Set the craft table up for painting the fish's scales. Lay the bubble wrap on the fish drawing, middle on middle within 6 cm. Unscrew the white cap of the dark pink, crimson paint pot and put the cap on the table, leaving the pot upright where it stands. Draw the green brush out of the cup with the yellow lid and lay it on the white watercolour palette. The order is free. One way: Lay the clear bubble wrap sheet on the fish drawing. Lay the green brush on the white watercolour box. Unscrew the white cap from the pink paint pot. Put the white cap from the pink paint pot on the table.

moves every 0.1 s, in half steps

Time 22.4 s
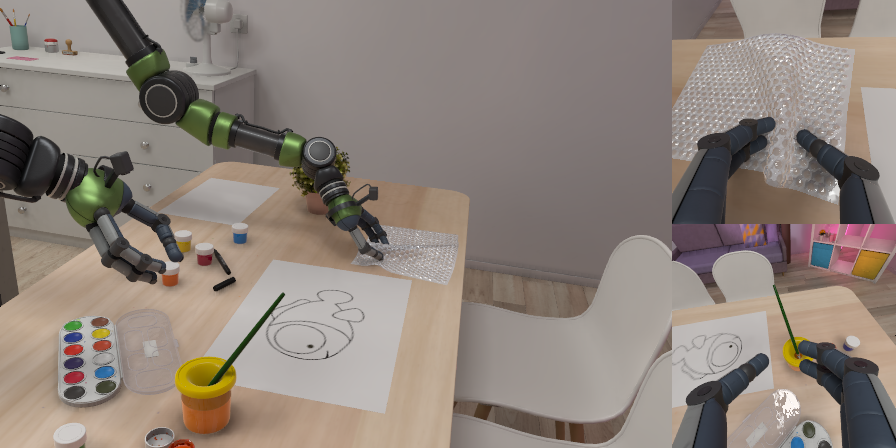C523 R449591428575562475468500405032t500475645i512524647m488524647e338583477 L534639550568574504485519403025t500521645i512483647m488475647e417568576

L494508501513510503500t500497501i500505500m500505500
L494508501513512503500t500497501i500505500m500505500
L497508503515514502500t500496501i500505500m500505500
L497508503513514503500t500496501i500505500m500505500
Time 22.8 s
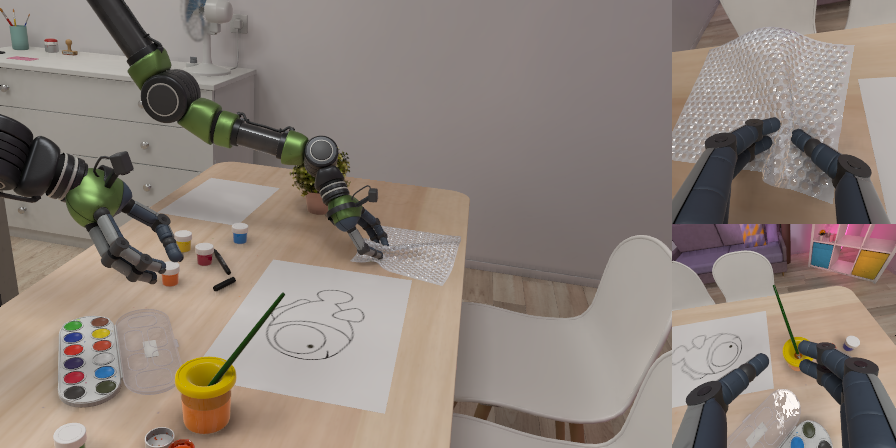C523 R449591428575562475468500405032t500475645i512524647m488524647e338583477 L533639550568574505478526406013t500515645i512488647m488481647e418568576

L497508503511510501500t500497501i500505500m500505500
L497508503507506502500t500497501i500505500m500505500
Lt500497501i500506500m500506500
Lt500497501i500506500m500506500
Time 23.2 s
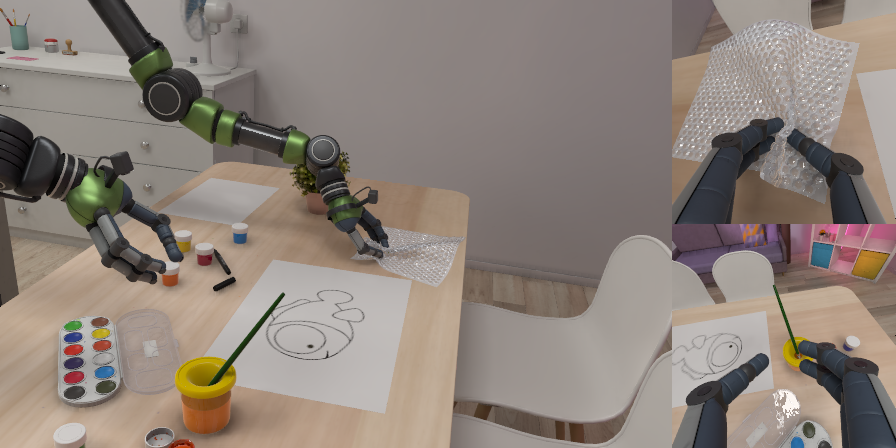C523 R449591428575562475468500405032t500475645i512524647m488524647e338583477 L533639550567574505474529408005t500510645i512491648m488485647e419567576

Lt500496500i500507499m500506499
Lt500495500i500506498m500507499
Lt500499499i500504498m500507499
Lt500498499i500506497m500502499
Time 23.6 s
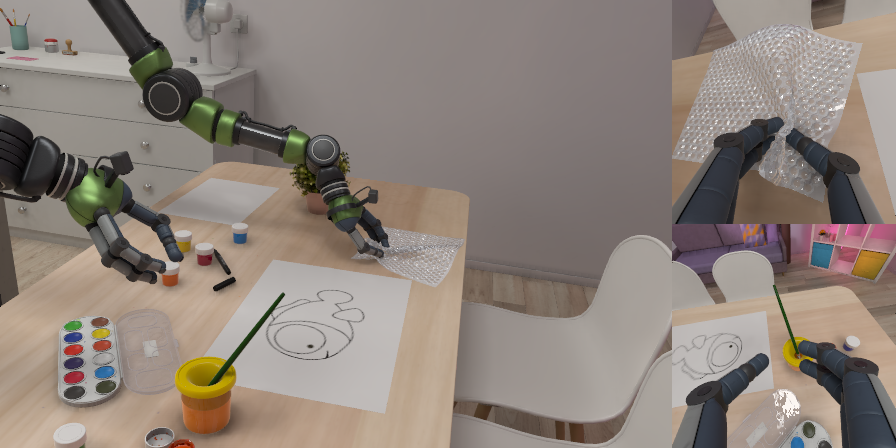C523 R449591428575562475469500405032t500475645i512524647m488524647e338583477 L534639550567574505474529408003t500509646i512491649m488488647e419567576

Lt500491496i500512495m500508497
L494506501t500483492i500518492m500513494
L494494501t500477488i500522489m500518492
L494476499
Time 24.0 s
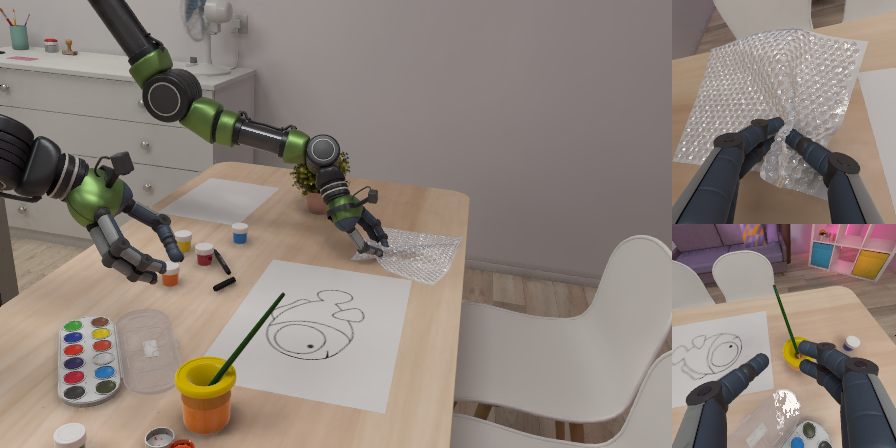C523 R449592428575562475468500405032t500475645i512524647m488524647e338583477 L533639550567574505474530408000t500508645i512492648m488490646e418567576

L490456492
L486438483
L477436473
L473438465
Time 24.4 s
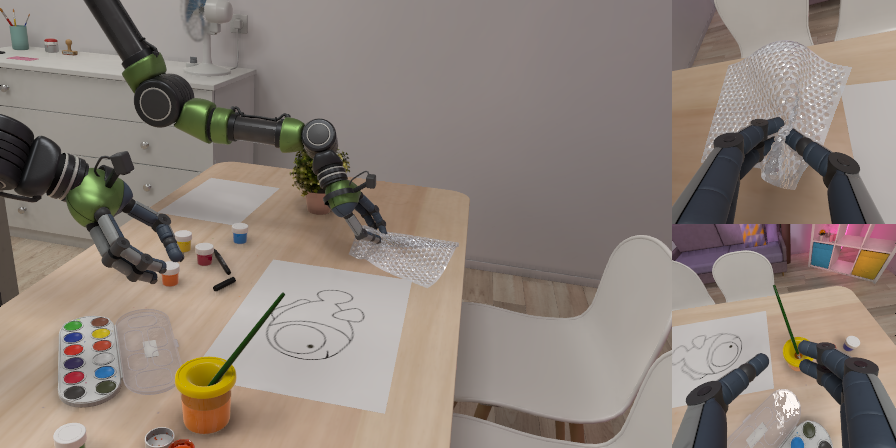C523 R449591428575562475468500405032t500475645i512524647m488524647e338583477 L531629547567574505474529408000t500508645i512492648m488490646e414570575

L475450465
L480462470
L487478482
hold
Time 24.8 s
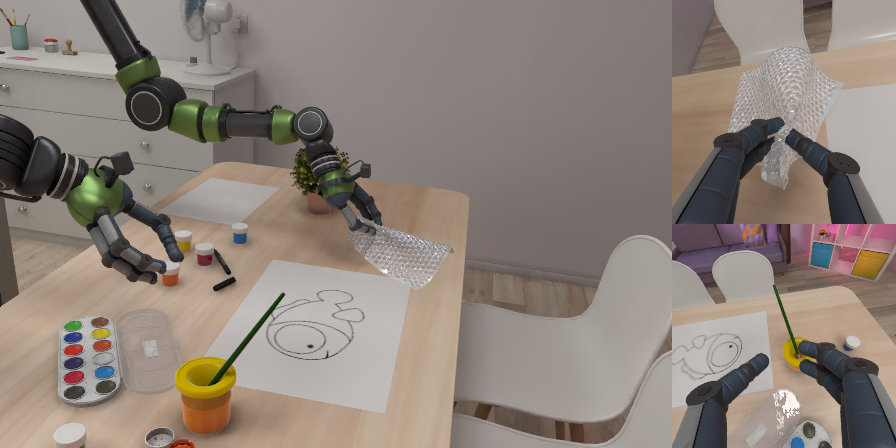C523 R449592428575562475468500405032t500475645i512524647m488524647e338583477 L527623542567574505474529408000t500508645i512492648m488490646e410572574

hold
hold
hold
hold
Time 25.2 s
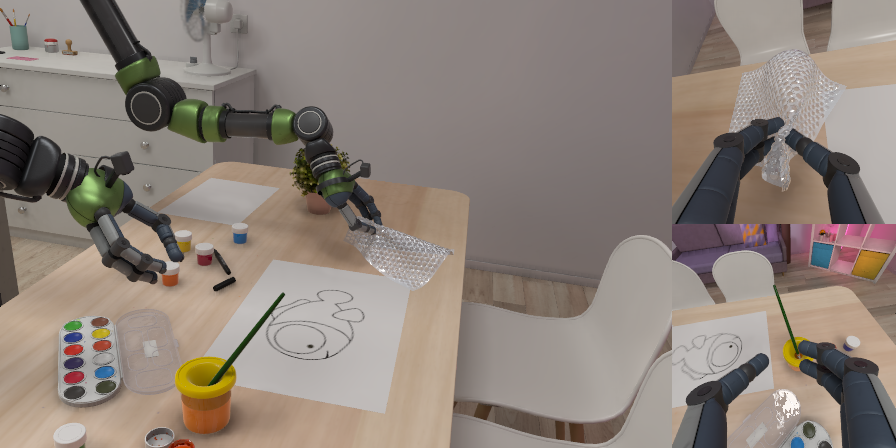C523 R449591428575562475469500405032t500475645i512524647m488524647e338583477 L527623542567574505474529408000t500508645i512492648m488490646e410572574

hold
hold
hold
hold
L488492484
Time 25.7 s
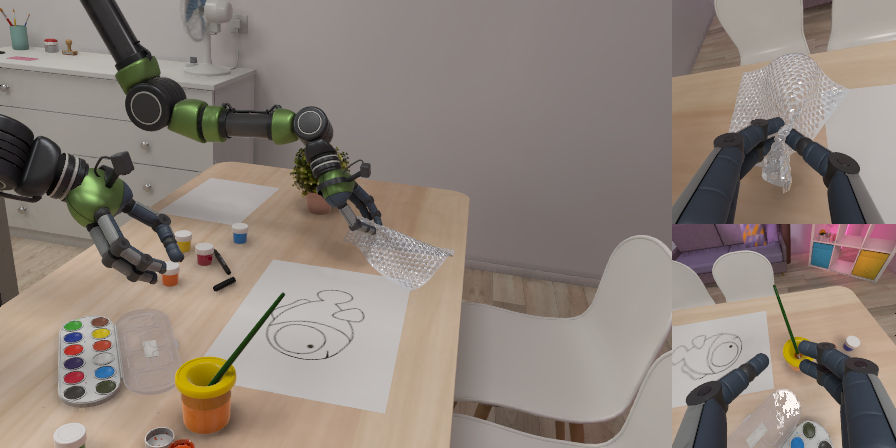C523 R449591428575562475469500405032t500475645i512524647m488524647e338583477 L527623542567574505474529408000t500508645i512492648m488490646e410572574

L475486465
L458478438
L446474423500502500500
L437476411
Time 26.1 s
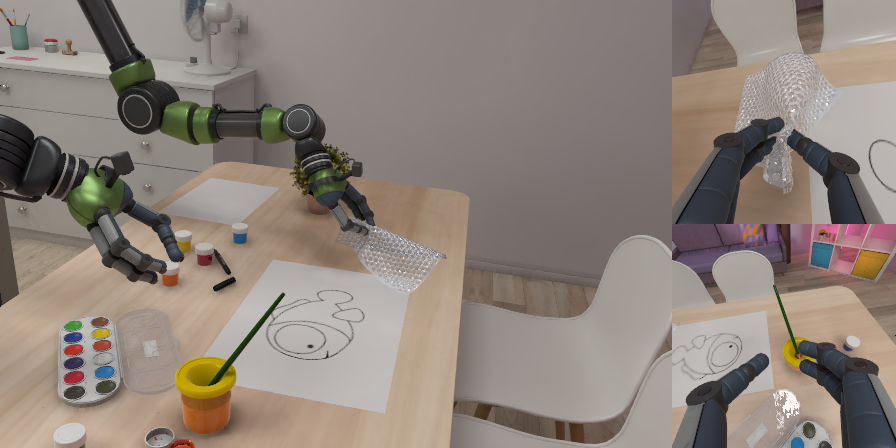C523 R449591428575562475468500405032t500475645i512524647m488524647e338583477 L521620533567574505474529408000t500508645i512492648m488490646e406574571

L436480407
L435490405500502500500
L435496405
L436504407500504500500
